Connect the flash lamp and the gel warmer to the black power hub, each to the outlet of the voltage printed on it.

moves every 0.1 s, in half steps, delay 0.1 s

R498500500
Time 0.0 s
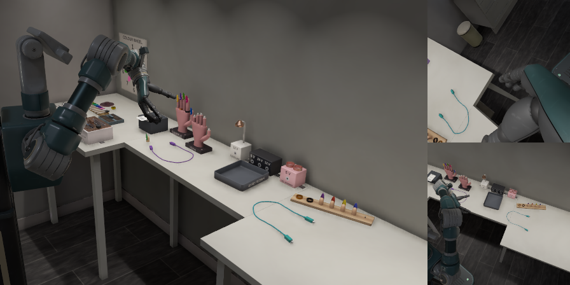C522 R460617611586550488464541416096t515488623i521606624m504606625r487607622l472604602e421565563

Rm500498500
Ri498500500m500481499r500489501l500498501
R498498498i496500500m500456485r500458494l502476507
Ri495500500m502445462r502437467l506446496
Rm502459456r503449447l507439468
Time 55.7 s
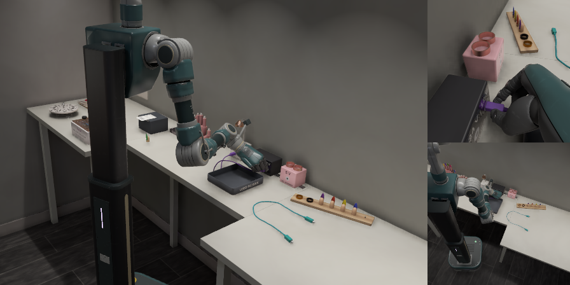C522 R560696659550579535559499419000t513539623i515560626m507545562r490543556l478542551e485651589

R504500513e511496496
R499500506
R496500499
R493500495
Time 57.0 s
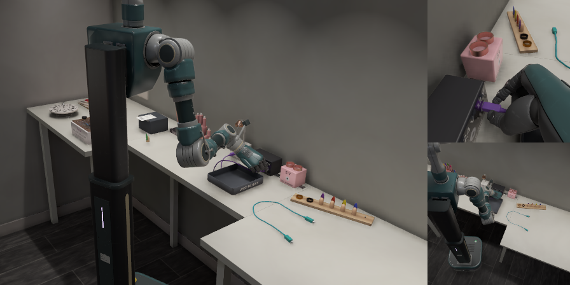C522 R559697658550579537560500420004t516535624i516561627m507545562r490543556l478542551e485651585

Rt500498499i500502499
Rt499491500i499508499m500499504r500498503l500499503
Rt499490500i499509499r500497504
Rt499493501i499506500m500499507r500498506l501498506
Rt500497500m500500504l500499503
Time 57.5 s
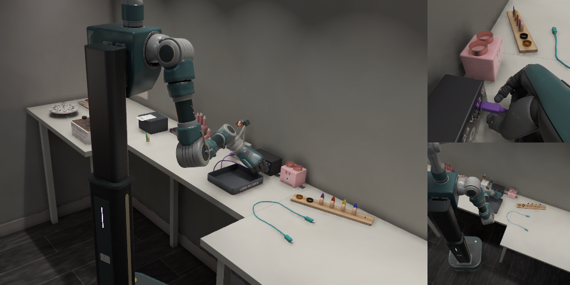C522 R559697658549579537560500420015t515526624i515569625m507544566r490540559l478541553e485651585

hold
Ri500499500m499500502r500500502l500500502
Rr500500502
Rm500500502r500500502
R498498500m500500502r500500502l501500502
Rm500500502r500500502
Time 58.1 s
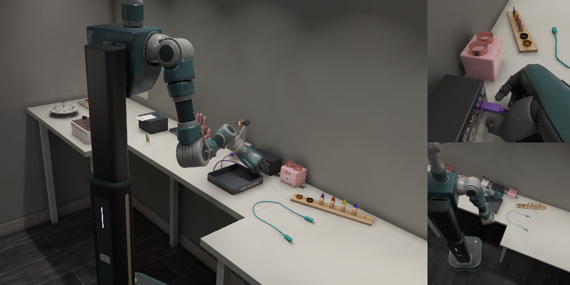C522 R559697658549579537560500420017t515525624i515569626m506544571r490540565l478540558e485651585

R496490497m500500502
R491476491500502500500m500500502
R487464478500508500500m500500502
R484458461500516500500
R484456445500526498500
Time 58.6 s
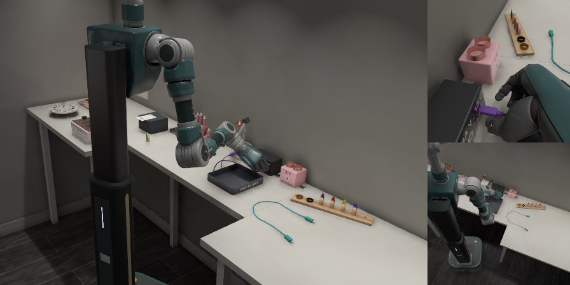C522 R558693656550579536558500419016t515525624i515569626m506543573r490540566l479540559e484650584

R486458435500534498500
R489462429501538496500e466506499
R494468426501540496500
R500478425500540498500
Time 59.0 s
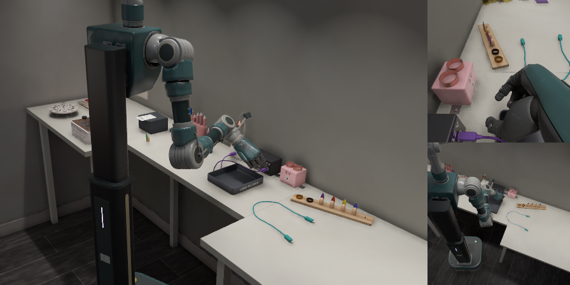C522 R556684641558578523537500407016t515525624i515569626m506543574r490540566l479540559e477651581

R512488425500540498500
R518498424498538498500
R522504425498538498500e492504515
R524508425498540498500
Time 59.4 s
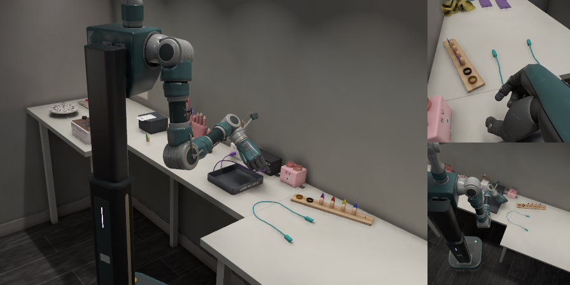C522 R558682627563577509514500401016t515525624i515569626m506543574r490540566l479540559e475651582

R524508425501540496500
R526508423499540496500
R526508423498538498500
R530510426498538498500
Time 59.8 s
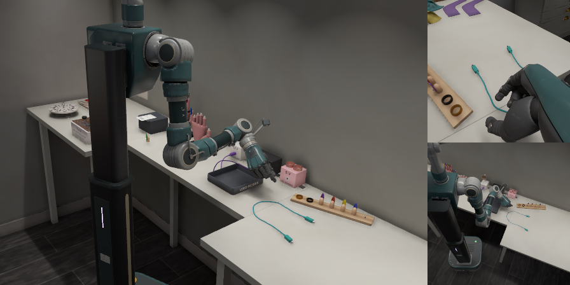C522 R564684609564576489483500401016t515525624i515569626m506543574r490540566l479540559e476652586

R534512428498540498500
R539516433498540498500
R546518438498540498500
R550522443498538498500e554496557
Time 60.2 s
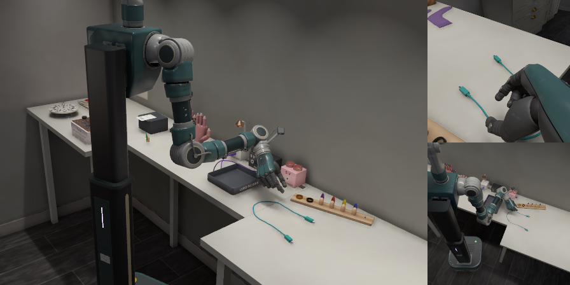C522 R571687596560575473460500408016t515525624i515569626m506543574r490540566l479540559e481652589

R551522445498536498500e555492572
R541520456500530498500e550490565
R529512468500522498500e544488543
R515506480500512498500e528492525
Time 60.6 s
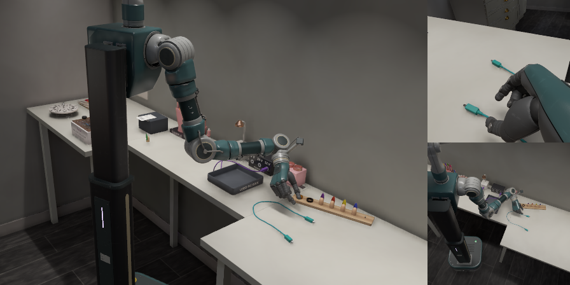C522 R581692583552575458437500422016t515525624i515569626m506543574r490540566l479540559e494650603

hold
hold
R498498500500500500500
hold
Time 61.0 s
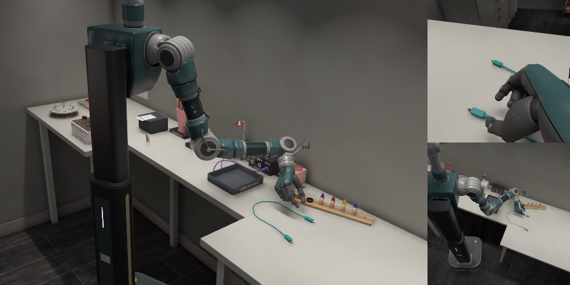C522 R583692581550574456434500425016t515525624i515569626m506543574r490540566l479540559e495650604

hold
R505508495500506500500
R514518486500512500500
R526530478500520500500
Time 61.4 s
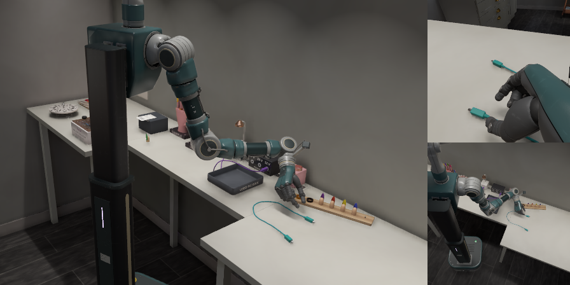C522 R584693581549575455432500427016t515525624i515569626m506543574r490540566l479540559e498649605

R530536474500522500500
R524534479500516500500
R512530488
R501522492500502498500
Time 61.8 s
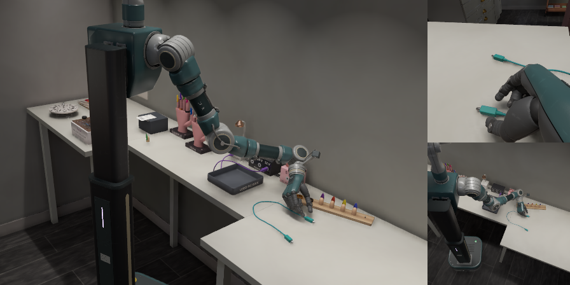C522 R589701576543575449424499435016t515525624i515569626m506543574r490540566l479540559e510643608

R499512496
R498506498
hold
hold
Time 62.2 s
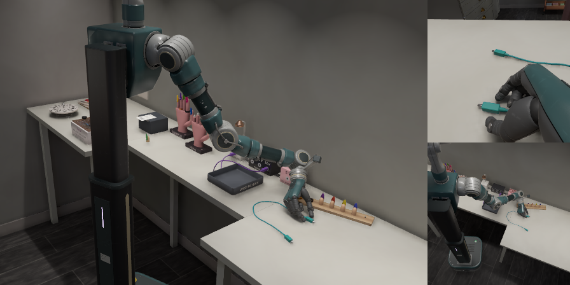C522 R590703576543574449423500436016t515525624i515569626m506543574r490540566l479540559e511642608

Rt500501501i500496500
Rt499503501i500494500
Ri500493499
Rt499505500i500493500
Rt499506500i501494500
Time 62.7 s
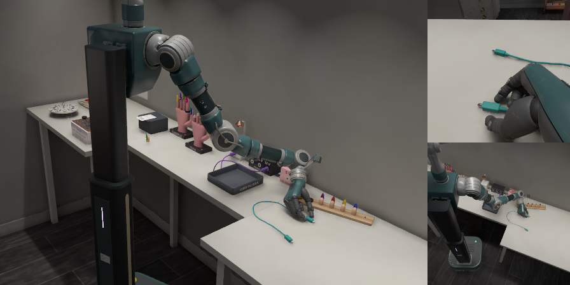C522 R590703576544574449423500436012t516527625i515564626m506544574r490540566l479540559e511642608

Ri501495500
Rt499506500i501493500
Rt498507499i500494500
Rt498503499i500496500
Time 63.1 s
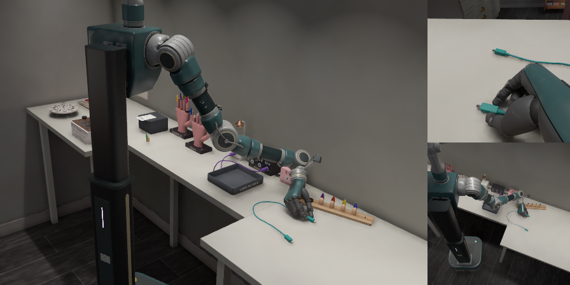C522 R590703576544574449423501436004t517532625i516558626m506544574r490540566l479540559e511642608

R494500497500500502500t499507498i501495498m500500499r500500499
Rt500511496i502491496m500500497r500500497l500500498
R496500499t500515495i502488495
R496498499m500500497r500500497l501500497
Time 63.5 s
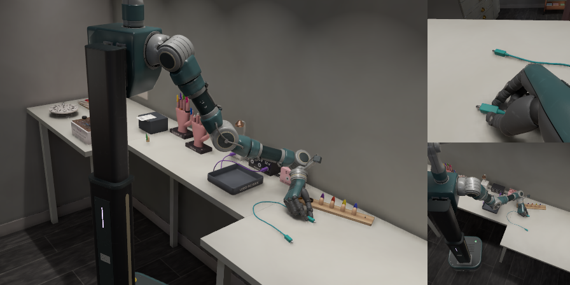C522 R590703576543574449423500436002t517533625i516556626m506544572r490540564l479540558e511642608

R496492499t499513496m500500497r500500497
R494484499500498500500t499511497i502489496m500500497r500500497l501500498
R488468502500492500500t499507498i501493497m500500497r500500497l500500498
R479456507500482500500t500506499i501494498m500500497l500500498
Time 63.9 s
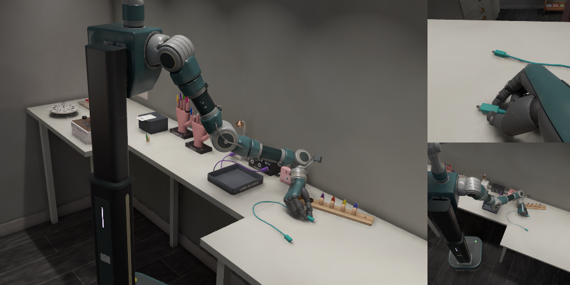C522 R589702576543574449424500435002t516533625i516556626m506544569r490540561l479540555e508644607

R466450513500472500500r500501498l500501498e422536467
R456452519500466500500t501508498i501492498l500501499e411536460
R451462527500462500500t501509497i501491497m500500499l500501499
R452474535500460500500t501511497i502490497m500501498r499501499l500501499
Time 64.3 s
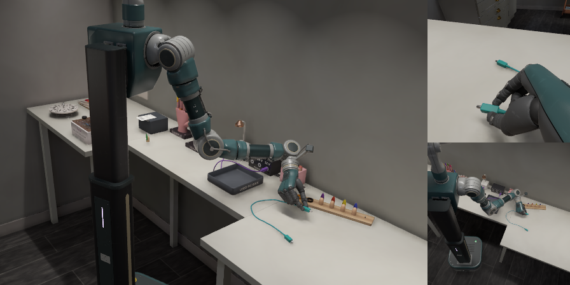C522 R583692579552575459438500421002t516533625i516557626m506544566r491541559l479541553e491651601

R455486543500460500500t501511497i502488496m500501498r499501498l500501498
R454494549500460500500t501513496m500501498
R453496551500460498500t501509498i501491497m500500498r500501498
R454498549500460498500t501506498i501494498m500499500r500501500e433500463
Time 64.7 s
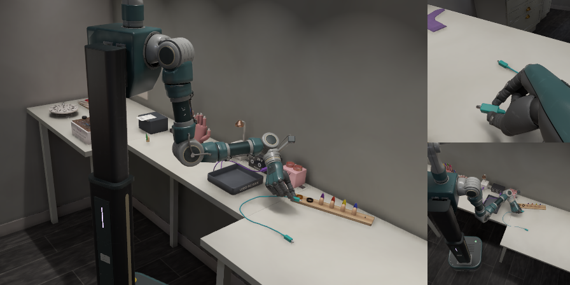C522 R574689589562575475463500407002t516534625i516557626m506545564r490542557l478542552e474654595

R456496550500460500500m500499502r500500501l500499501e442496458
R456496550500460500500t501507498r500500502l500499502e454490446
R460496550500460500500m500500502e473486429
R464500551500460500500i501493498r500500501e497480415
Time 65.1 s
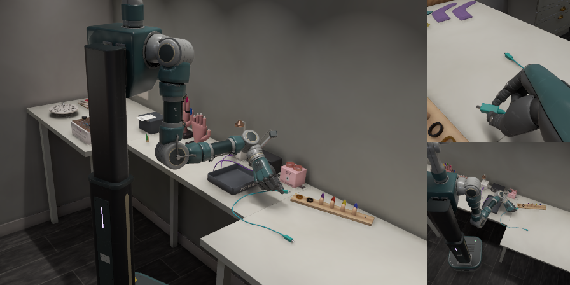C522 R566688600567574493490500401002t516533625i516557626m507544566r490542558l478541553e464652584

R477504553500460500500t501509498i501491497e523476417
R494510554502460500500t501510498i501490497m500500499r500500499l501500499e532478436
R509514556502460500500t501511497i502489496m500500498r500501498e532486463
R517518557500460500500t501512497i502488496m500500497l500501498e530492478
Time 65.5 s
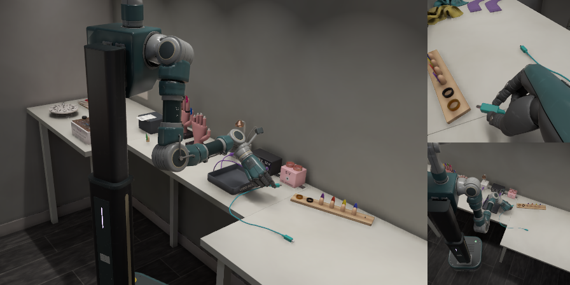C522 R562689610566574509514500401002t516533625i516557626m507544566r490542558l478541553e467649573

R523518560500460500500t501508498i501492497e524496492
R523518558500460500500t501507498i501493498m499500500l500501500e523496496
R528518553502462500500t501509497i501492497m500500501r500500501l501500501e529494495
R529520545500464500500t501510497i501491497
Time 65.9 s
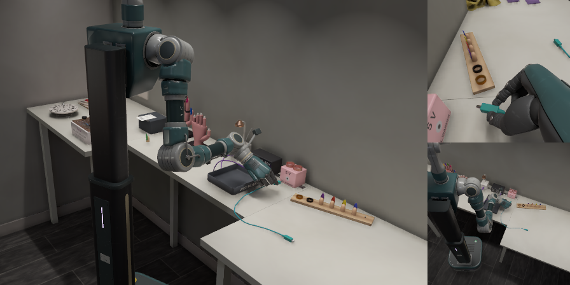C522 R567694624560574529544499410002t516533625i516557626m506544564r490543557l478542552e474648570

R525516532500472500500t502511497i502489496m500500499r500500499
R517512519500480500500t501512497i502488496l500500499
R509504509t501510497i502489496m500501499
Rt501507498i501493498
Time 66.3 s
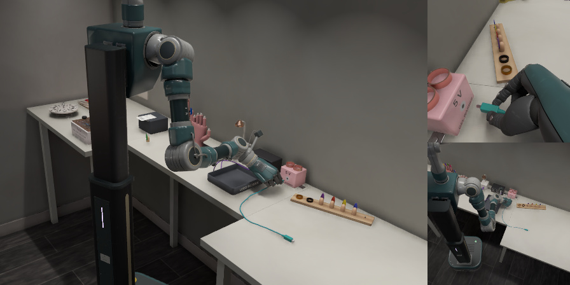C522 R572697630554574539559499419002t516534625i516557626m506544564r490543557l479542552e479646568

Rt501506498m500500501r500500501l500499501
Rm500499502r500500502
Rm500499503r500499502l501499502
R500500502500498500500
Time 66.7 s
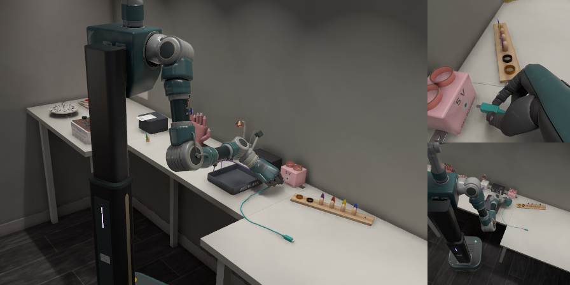C522 R572697631554574539559499419002t517533625i516557626m507544565r490542558l478541552e479646569

R505500505500496500500
R509500509500496500500
R512498512500496500500
R510498512
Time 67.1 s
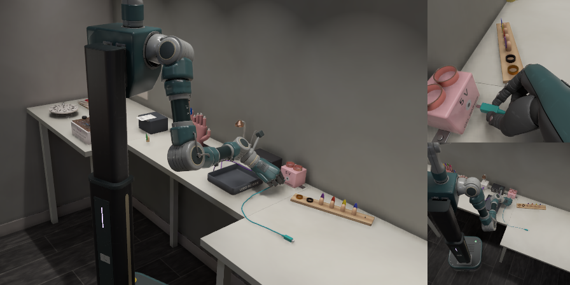C522 R574697632553574541561500421002t517533625i516557626m507544566r490542559l479540553e480646569

R509498509500498500500
hold
hold
hold
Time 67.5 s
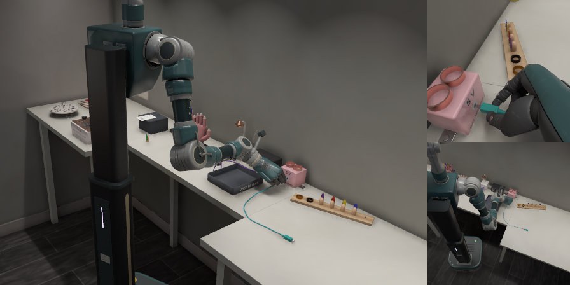C522 R575697633553574541562500421002t517533625i516557626m507544566r490542559l479540553e482646570

R498498500
R500496502500500502500
R503496505
R505498507
R505500507
R505498507
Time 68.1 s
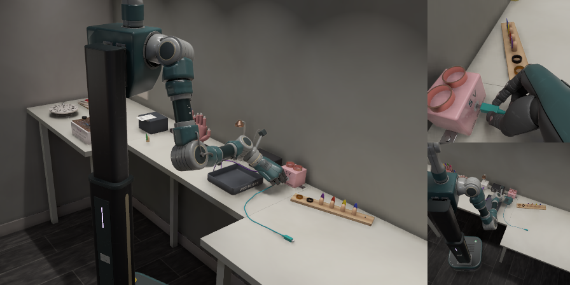C522 R576697634552575541562500421002t516533625i516557626m507544566r490542559l479540553e483647571

Rt501508498i501492497
Rt502509498i502491497m500500499
Rt502510497i502489496m500500498r499501499l500501499
Rt502511497i502488496r499501498
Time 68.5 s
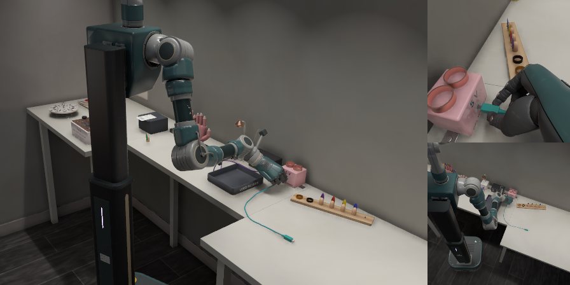C522 R576696634552575541562500421002t516533625i516557626m507544566r490542559l479540553e483647571

Rt502512497i502487496m500501498l500501498
R501500506t503520494i503480492l500500499
R503500507t505529488i506471485
R505500509t505530487i506470484
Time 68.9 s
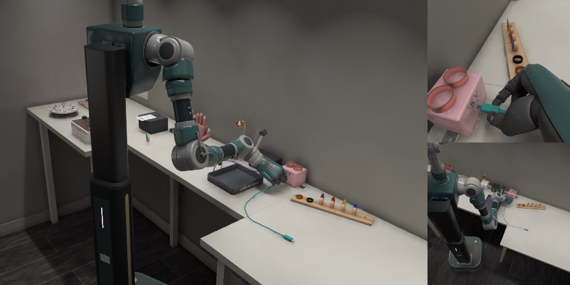C522 R576696634552575541562500421001t516534625i516556626m507545564r490542557l478541552e483647571

R506500511t505530487m500500499
R508500513500502498500r500501499
R510500516
R509500518
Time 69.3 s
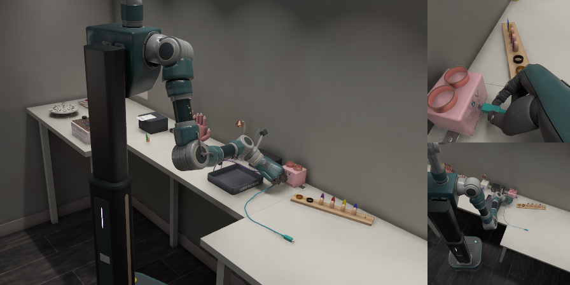C522 R577697635553575540561500421001t515535625i516556626m507545563r490543556l478541552e484647573

R511498518
R511498518502500500500
hold
R509498518500500498500
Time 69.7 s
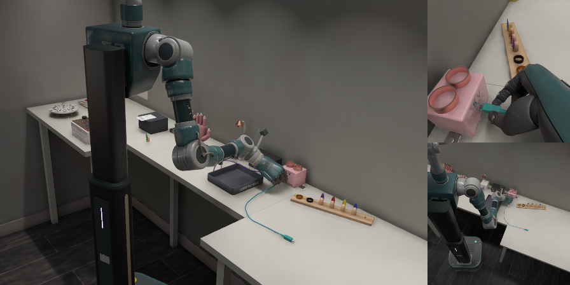C522 R577697635552575540560500420001t514535624i516557626m507545563r490543556l478541551e484647574

Rt505530487l500501499
hold
hold
R509500518
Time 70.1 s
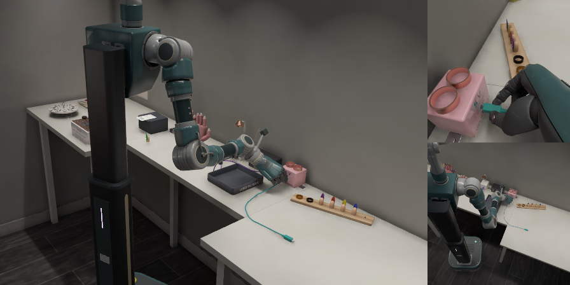C522 R577697635553575539560499420000t513536624i516557626m507545563r490543556l478542551e484648574

R511500520
R511500522
R513498522
hold
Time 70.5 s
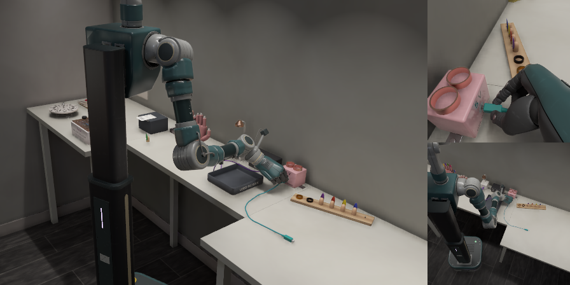C522 R578697635553575539559499420000t511537624i516558626m507545563r490543556l478542551e484648575

R511498522
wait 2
R508498524
hold
R506498525
R506498527
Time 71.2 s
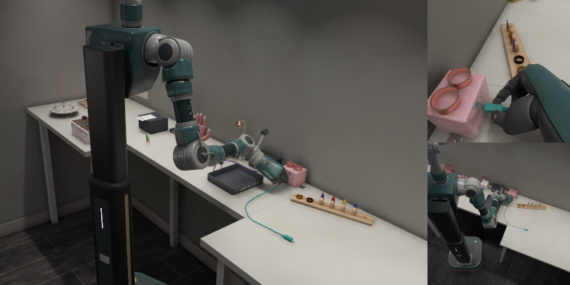C522 R578697636553576538559499419000t510538623i516559626m507545563r490543556l478542551e485648575

R508498528
hold
hold
R508498528
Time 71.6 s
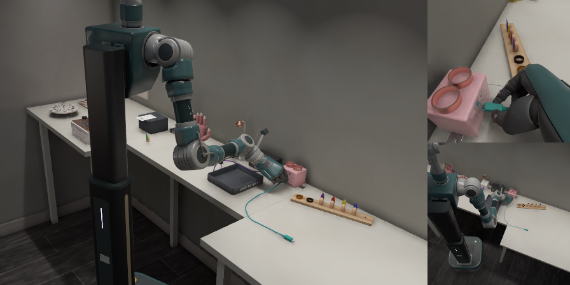C522 R577697636553576538559499419000t511539623i515560626m507545563r490543556l478542551e485648576

R507498530
R507498532
hold
R506498525
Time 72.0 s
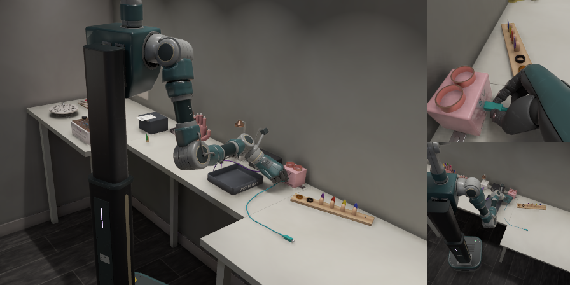C522 R577696637553576538559499419000t513540623i515561627m507545563r490543556l478542551e485648576

hold
hold
R503498517
R499498506
R496498499
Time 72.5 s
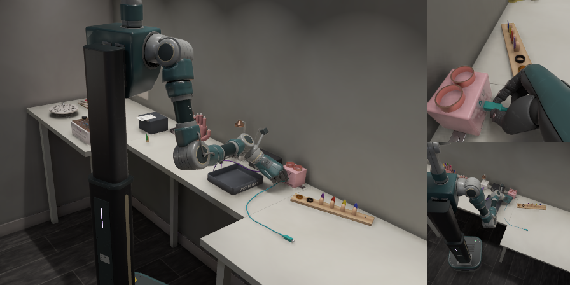C522 R577696637553575538559499420000t513539623i515560626m507545563r490543556l478542551e484648576

R493498493
hold
hold
hold
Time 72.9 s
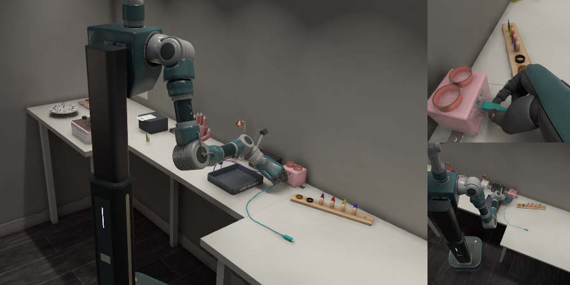C522 R577696636553575539560499420000t515538624i516559626m507545563r490543556l478542551e483648574

Rt502521491i504474490
Rt500508498i501491498
Rt500499500i500501500
Ri499501500
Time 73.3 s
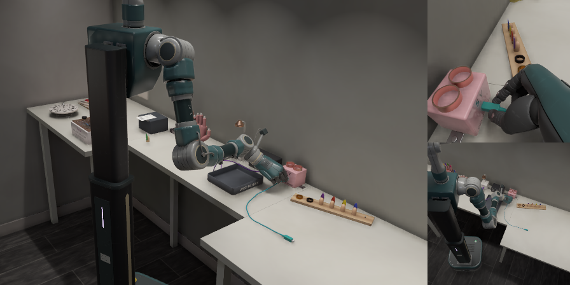C522 R577696636553575540560499420001t515537624i516560627m507545563r490543556l478542551e483648574

Rt500499499i500502499
Rt500498499i500502499
Rt500495500i499504499m500500502r500499501l500499501
Rt500490500i499509499m500501504r500500503l501497503
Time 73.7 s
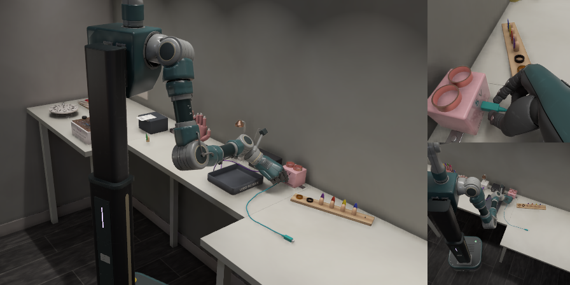C522 R577696636553575540560500420005t515534624i516564626m507545563r490543556l478542551e483648573

Ri499506499m500500505r500499505l501497504
Rt500494500m500498507r501497505l501500504
Rr500498505l501500503
Ri500499500m500500503r500499504
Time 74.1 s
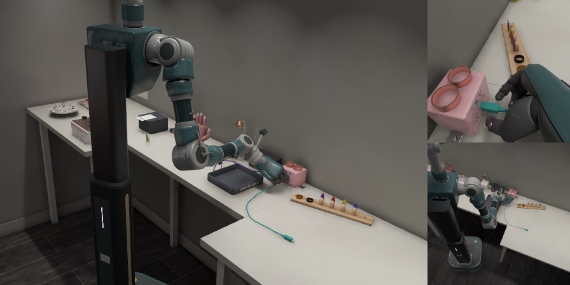C522 R577696636553575540560500420016t515525624i515570625m507543571r490540562l478540556e483647573

Rm500500502r500501503l500500502
Rm499500502r500500502l500500502
Rr500500502
Rm500500502l500500502
R498494500
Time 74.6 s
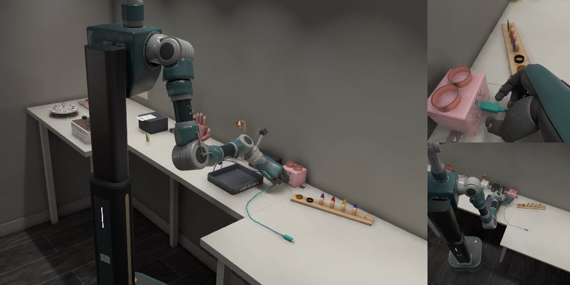C522 R577696636553575540560500420016t515525624i515569625m506543573r490540566l478540558e483647573

R493484493500502500500
R488472484500504500500l501499501
R479466468500512500500
R473466451500522500500
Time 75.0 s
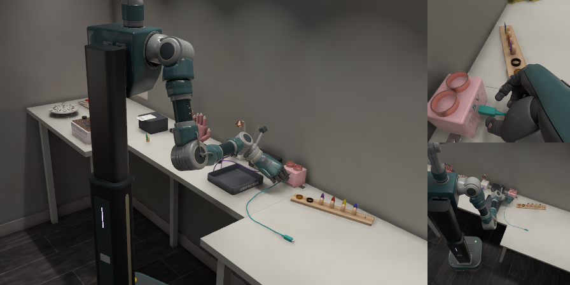C522 R575692633554575538558500418016t515525624i515569625m507543574r490540566l479539560e481647571

R467470438500530500500
R467474430500534500500e465500488
R467478428500536500500e467500493
R469480426498538500500e468500497
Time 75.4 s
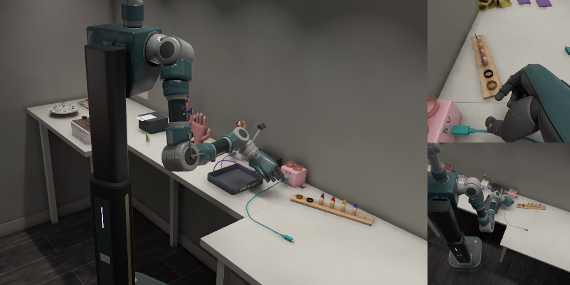C522 R570687620560575527541500409016t515525624i515569625m507543574r490540566l479539560e475647569

R471486425498538500500
R478492424498538500500
R482500422500538500500
R486506423500538500500
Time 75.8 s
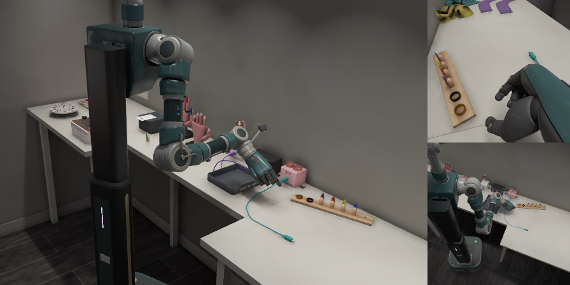C522 R564685602565575508512500401016t515525624i515569625m507543574r490540566l479539560e467647569

R488510421500538500500
R488512421500538500500e495504505
R488512421500538502500e499502504
R488510421498538502500e503502507
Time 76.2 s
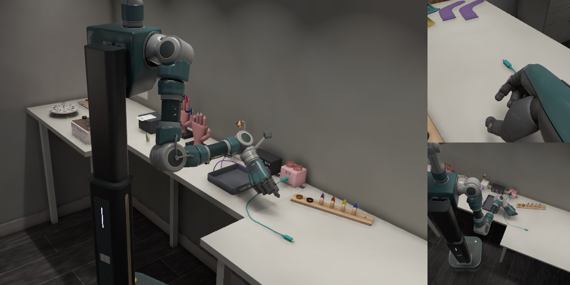C522 R562687587565576494489501401016t515525624i515569625m507543574r490540566l479539560e465648570

R490510421498538500500e505504509
R490512421500538500500
R490512421500538500500
R488510421500538502500
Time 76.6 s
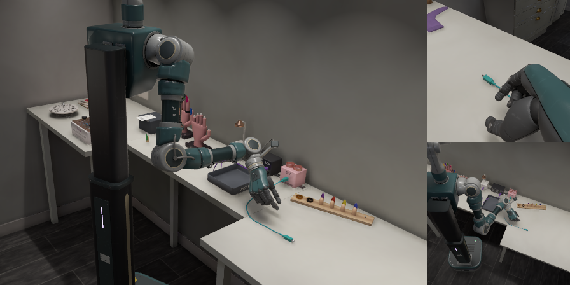C522 R561690571561576477464500407016t515525624i515569625m507543574r490540566l479539560e465648571

R490510423500536500500
R491510430500532500500e522500501
R492508446500526500500e521498497
R496504463500518500500
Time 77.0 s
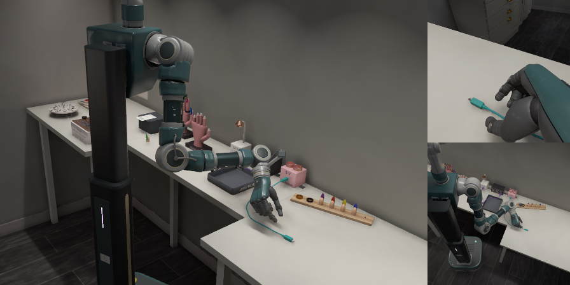C522 R558692554552577462441500419016t515525624i515569625m507543574r490540566l479539560e469649572

R497500483
hold
R498498502
hold
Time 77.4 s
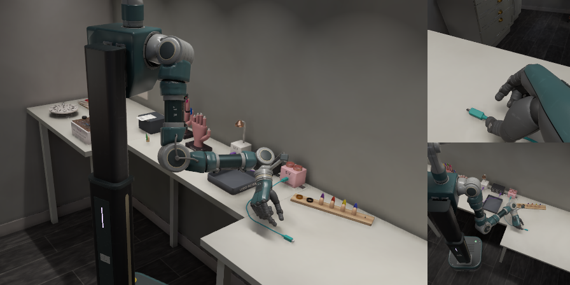C522 R558692551551577461438500421016t515525624i515569625m507543574r490540566l479539560e469649572

hold
hold
R500500502
hold
R502500502
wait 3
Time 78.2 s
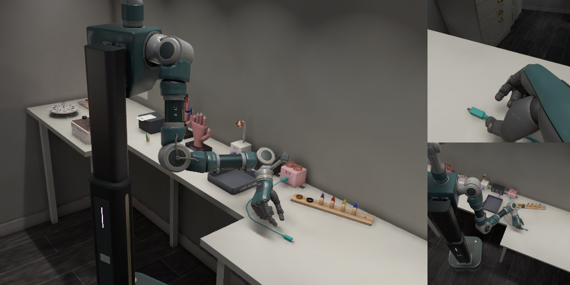C522 R559693551551577461438500421016t515525624i515569625m507543574r490540566l479539560e470649572

R505506497500508500500
R513516492498514500500
R529528484498522500500
R533534481500526500500e568506541
